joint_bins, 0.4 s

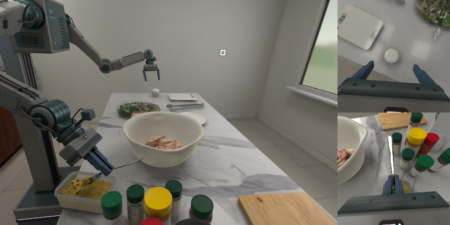R joints -21 73 73 77 -21 -2, 488 -800 112, 66 -23 -72, -26 -96 7, 6. L joints 37 13 72 33 -101 110, 707 283 140, 15 -36 -92, -95 -32 -2, 110. Torso joints 939. Camera 574 -1234 462, 17 91 -38, 98 -17 5

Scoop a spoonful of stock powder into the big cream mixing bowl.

113 124 129 132 150 125 0 128 128 127 128 128 128 255 128
